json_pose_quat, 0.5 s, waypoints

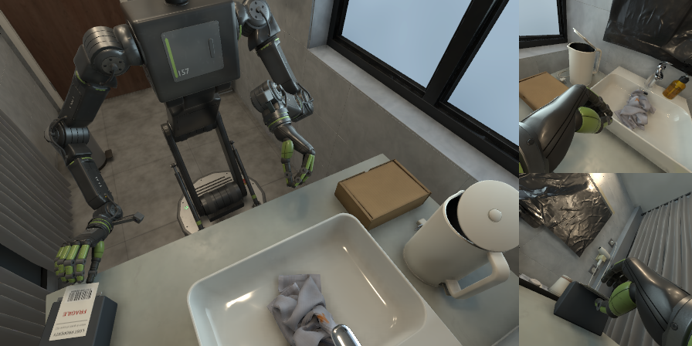R 449 -484 81, 90 -37 -24, 23 -9 97, 34, tips 15 23 124, 21 71 125, 4 71 125, -12 72 122, -27 74 109. L 548 45 233, 54 -54 -64, -70 -71 0, 0, tips 15 -43 124, 21 -54 126, 4 -51 125, -12 -56 121, -27 -54 109. Base. Camera 860 -210 742, -56 30 -77, 49 87 -2
{"right": {"position": [0.449, -0.484, 0.081], "rotation": [0.511, 0.654, 0.441, 0.342], "gripper": 0.034, "thumb": [0.015, 0.023, 0.124], "index": [0.021, 0.071, 0.125], "middle": [0.004, 0.071, 0.125], "ring": [-0.012, 0.072, 0.122], "little": [-0.027, 0.074, 0.109]}, "left": {"position": [0.548, 0.045, 0.233], "rotation": [0.162, 0.839, -0.344, 0.390], "gripper": 0.000, "thumb": [0.015, -0.043, 0.124], "index": [0.021, -0.054, 0.126], "middle": [0.004, -0.051, 0.125], "ring": [-0.012, -0.056, 0.121], "little": [-0.027, -0.054, 0.109]}, "base": [0.000, 0.000, 0.000]}

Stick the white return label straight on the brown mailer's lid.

{"right": {"position": [0.458, -0.489, 0.080], "rotation": [0.510, 0.655, 0.442, 0.340], "gripper": 0.032, "thumb": [0.015, 0.025, 0.124], "index": [0.021, 0.069, 0.125], "middle": [0.004, 0.069, 0.125], "ring": [-0.012, 0.069, 0.122], "little": [-0.027, 0.072, 0.109]}, "left": {"thumb": [0.015, -0.047, 0.124], "index": [0.021, -0.051, 0.125], "middle": [0.004, -0.049, 0.125], "ring": [-0.013, -0.056, 0.122], "little": [-0.028, -0.054, 0.109]}}
